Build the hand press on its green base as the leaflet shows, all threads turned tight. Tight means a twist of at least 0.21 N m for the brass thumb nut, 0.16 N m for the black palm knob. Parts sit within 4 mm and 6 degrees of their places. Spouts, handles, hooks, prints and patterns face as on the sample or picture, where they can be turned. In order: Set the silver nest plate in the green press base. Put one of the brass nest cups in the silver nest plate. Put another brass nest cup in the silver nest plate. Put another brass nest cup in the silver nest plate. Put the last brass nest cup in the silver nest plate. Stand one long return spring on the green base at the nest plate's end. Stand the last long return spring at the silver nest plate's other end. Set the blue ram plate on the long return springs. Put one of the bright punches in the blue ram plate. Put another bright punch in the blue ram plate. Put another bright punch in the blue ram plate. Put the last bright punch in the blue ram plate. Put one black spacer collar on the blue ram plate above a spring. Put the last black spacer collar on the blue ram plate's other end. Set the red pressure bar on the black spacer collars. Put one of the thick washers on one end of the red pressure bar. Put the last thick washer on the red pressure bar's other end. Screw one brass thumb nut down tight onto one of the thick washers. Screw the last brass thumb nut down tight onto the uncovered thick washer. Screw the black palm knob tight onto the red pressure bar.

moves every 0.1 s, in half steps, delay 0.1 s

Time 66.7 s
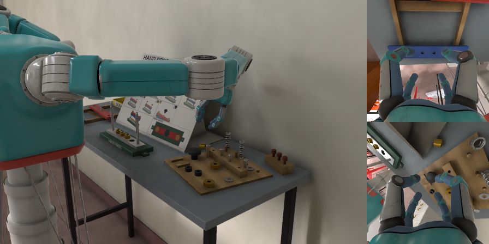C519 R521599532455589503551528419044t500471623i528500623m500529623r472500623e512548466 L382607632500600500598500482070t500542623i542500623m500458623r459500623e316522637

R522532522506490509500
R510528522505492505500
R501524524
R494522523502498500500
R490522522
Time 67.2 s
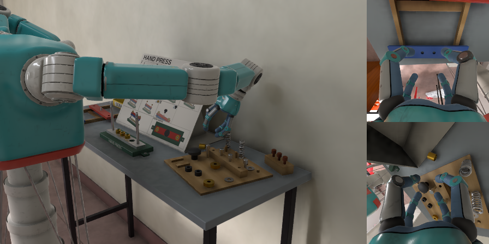C519 R524607539450587504554534423044t500471623i528500623m500529623r472500623e510554477 L382607632500600500598500482070t500542623i542500623m500458623r459500623e316522637

R486522523500500500500
R486522523
R488520521
R489516518
R492508514
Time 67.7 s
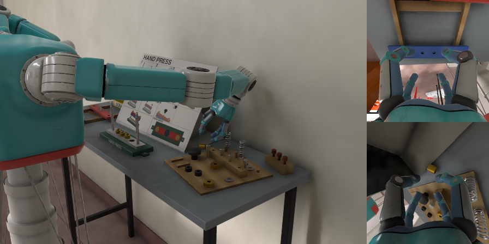C519 R520614545450587503554534423044t500471623i528500623m500529623r472500623e508557483 L382607632500600500598500482070t500542623i542500623m500458623r459500623e317522637

R497502505
hold
hold
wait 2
R494502501
R491510504
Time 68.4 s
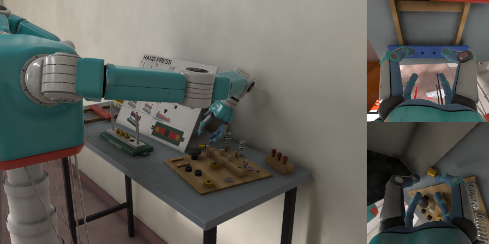C519 R520615546450587503554534423044t500471623i528500623m500529623r472500623e507558484 L382607632500600500598500482070t500542623i542500623m500458623r459500623e317522637

R487518508
R485520509
R487518507
R487516507
R489514506
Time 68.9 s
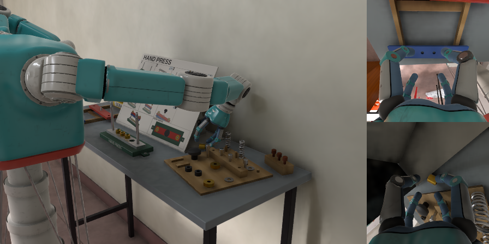C519 R516621548450587503554534423044t500471623i528500623m500529623r472500623e506561485 L382607632500600500598500482070t500542623i542500623m500458623r459500623e317522637

R491510506
R493508503
R494508501
hold
R498498500
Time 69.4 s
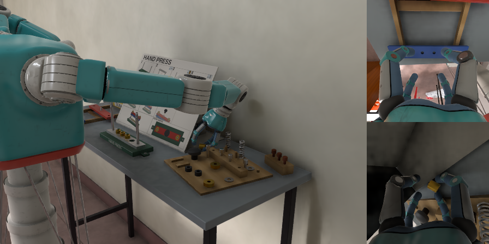C519 R515623549450587503554534423044t500471623i528500623m500529623r472500623e506562486 L382607632500600500598500482070t500542623i542500623m500458623r459500623e317522637

Rt500504500i496500500m500496500r504500500
Rt500512500i488500500m500488500r512500500
Rt500512500m500488500r512500500
Rt500502499i496500499m500496499r504500499
Rt500504497i491500495m500490495r509500495
Rt500508495i484500491m500483491r515500492
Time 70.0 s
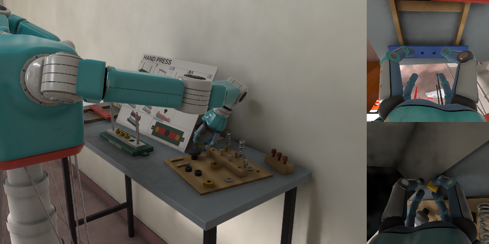C519 R515623549450587503554534423027t500480622i520500623m500521623r482500622e506562486 L382607632500600500598500482070t500542623i542500623m500458623r459500623e317522637

Rt500513493i479500488m500478488r518500489
Rt500509495i480500489m500480489r513500492
Rt500504498i481500490r506500496
Rt500499501i484500492m500485492r501500500
Rt500492504i494500498m500495498r492500505
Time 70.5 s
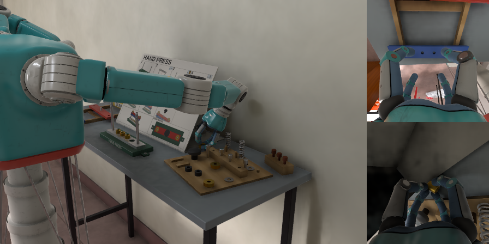C519 R515623549450587503554534423014t500491617i519500622m500518622r495500615e506562486 L382607632500600500598500482070t500542623i542500623m500458623r459500623e317522637

Rt500490505i498500500m500499500r488500507
Rt500494503i495500498m500495498r492500504
Rt500504498i486500493m500485493r505500497
Rt500511494i479500488m500479488r515500491
Ri480500489m500480489r513500492
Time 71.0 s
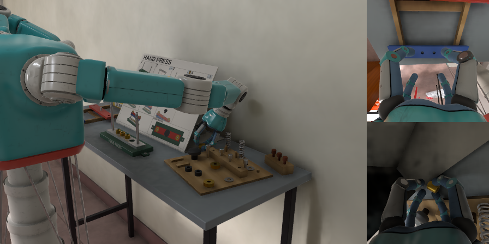C519 R515623549450587503554534423020t500486620i519500622m500519622r489500619e506562486 L382607632500600500598500482070t500542623i542500623m500458623r459500623e317522637

Rt500505498i481500490r507500496
Rt500499501i484500493m500485493r501500500
Rt500492504i494500498m500495498r492500504
Rt500490505i498500500m500499500r488500506
Rt500494503i494500498m500495499r492500504
